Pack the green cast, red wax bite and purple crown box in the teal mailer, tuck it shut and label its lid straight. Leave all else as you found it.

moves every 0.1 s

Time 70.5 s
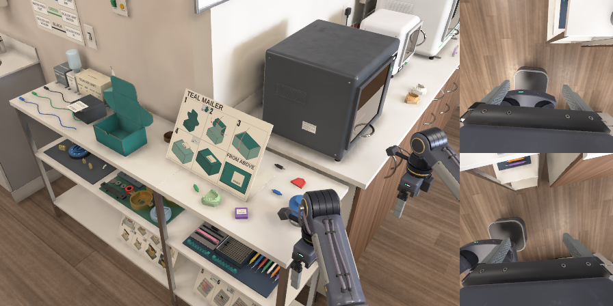C538 R630721467500600500568500573110e663687400 L549720408500600500568500573110e561692337

R500499498 L500499498
R500498498 L500498498
R500494499e500495501 L500495499e500496501
R500489499e500490500 L500490499e500490500
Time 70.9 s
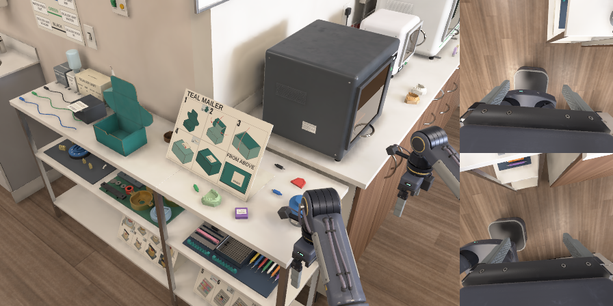C538 R630719467500600500568500573110e663687401 L549718408500600500568500573110e561692337

R500485498e500485500 L500485499e500485500
R500481498e500482500 L500481498e500482500
R501476499e499480501 L500476498e500480502
R500473499e498480502 L500473499e500481504
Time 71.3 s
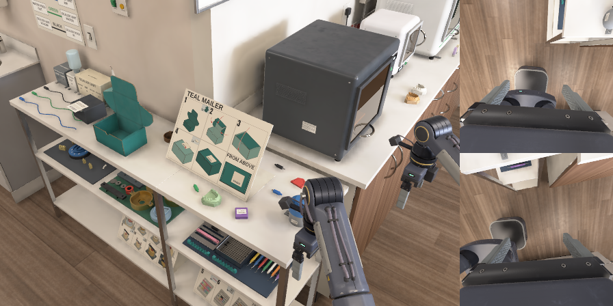C538 R631710467500600500568500573110e663679401 L549709408500600500568500573110e561684337

R500474498e499479502 L500475499e500481503
R500478498e500479500 L500479498e500480501
R500479499e500480500 L500480498e500480500
R500479499e499480501 L500479499e500480500
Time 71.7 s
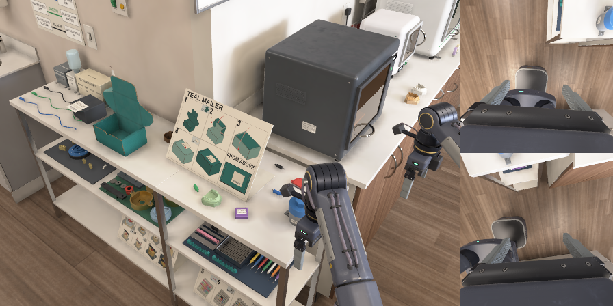C538 R630700467500600500568500574110e662670401 L549700408500600500568500573110e561676338

R500478499e499479501 L500478499e500479501
R500478498e500479500 L500478498e500480501
R500478498e500479500 L501479498e500479500
R500478498e500480500 L501479498e500480500
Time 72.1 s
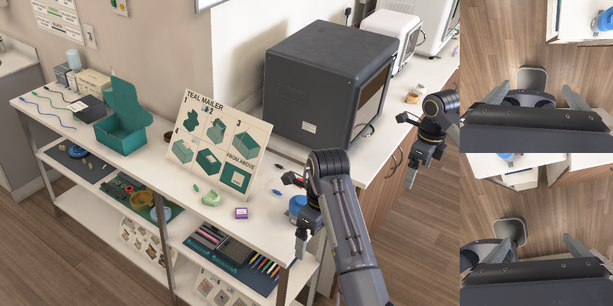C538 R630691467500600500568500574110e662661401 L550690408500600500568500573110e561666338

R500479499e500480501 L500478498e500480500
R500481499e500480500 L500480499e500480500
R500479498e500479500 L500480499e500479500
R500477498e500479500 L500479498e500479500
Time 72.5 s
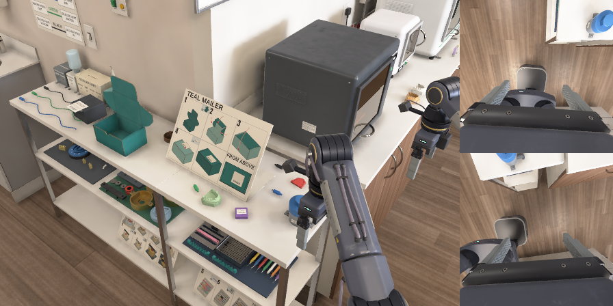C538 R630682467500600500568500574110e662652401 L549682408500600500568500573110e561657338

R500477498e500479500 L500477498e500479500
R500479498e500479500 L500479498e499480500
R500478499e499479501 L500478498e500480501
R500477499e499479501 L500477498e500480501
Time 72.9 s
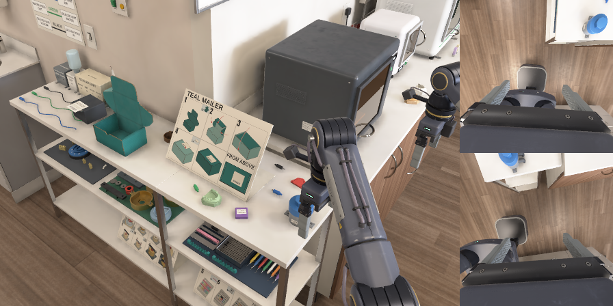C538 R630673467500600500568500574110e662642401 L549672408500600500568500573110e561648338

R500478498e500479500 L500479499e500480501
R500479498e500479500 L500480499e500479500
R500478498e500479500 L500478498e500479500
R500479498e500480500 L500479498e499479499
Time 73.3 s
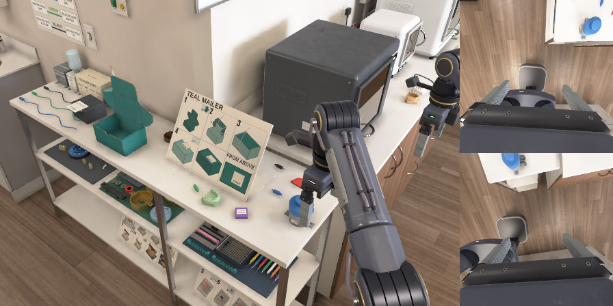C538 R630664467500600500568500574110e662633401 L549663408500600500568500573110e561639338

R500482498e501479499 L500483498e499478497
R500488498e501482498 L500488498e499481497
R500492498e500490499 L500492498e500489498
hold
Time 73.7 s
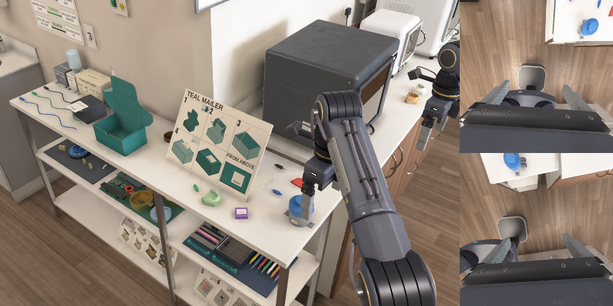C538 R630660467500600500568500574110e663626400 L549659408500600500568500574110e561631337

hold
hold
B503502499
B508506498
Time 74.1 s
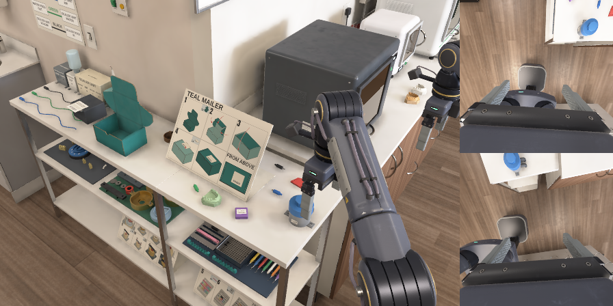C538 R630659467500600500568500573110e662626400 L549658408500600500568500573110e560631337

B515511496
B523516494
B530521492
B535524491
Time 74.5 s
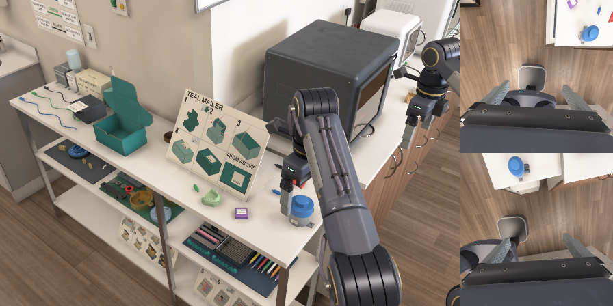C538 R621659469500600500569500572110e652626401 L539659411500600500569500572110e549631340

B541529490
B545532488
B549535487
B553537486
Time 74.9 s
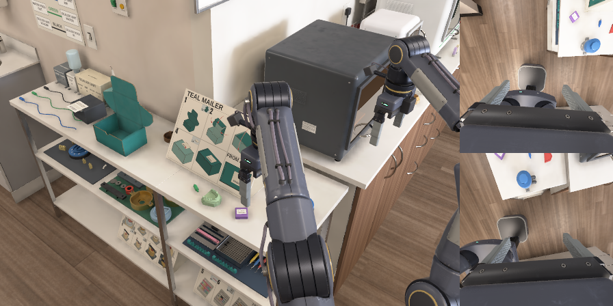C538 R603659472500600500572500570110e631626403 L519658417500600500572500570110e526631346

B555538486
B557539485
B559541485
B559541485
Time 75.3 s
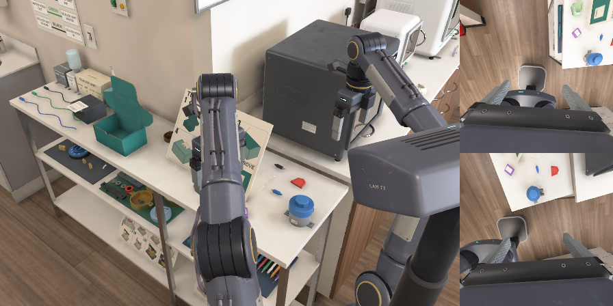C538 R577660478500600500575500566110e605626408 L490659427500600500575500566110e498631354

B557540485
B554538486
B552536486
B549534487
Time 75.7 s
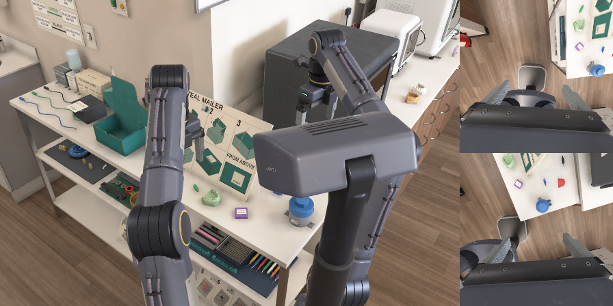C538 R555659484500600500578500563110e580626412 L467659437500600500578500563110e471631364

B544530489
B538527490
B532523491
B526518493
